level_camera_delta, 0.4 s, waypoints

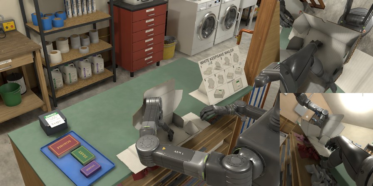R 405 997 1240, -72 68 -16, -66 -73 -15, 53, tips 15 12 124, 21 81 125, 4 81 125, -12 81 121, -27 83 109. L 101 974 1056, -39 92 -9, -88 -40 -24, 96, tips 15 36 106, 21 -130 107, 4 -130 108, -13 -131 104, -31 -125 83. Base. Camera 1869, 1 54 84, 100 -1 0

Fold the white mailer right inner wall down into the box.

R476491487500502500501t500500500i500500500m500500500r500500500l500500500 L499507498498500503499t500498501i500500501m501501502r500500500l500500500 B500500500
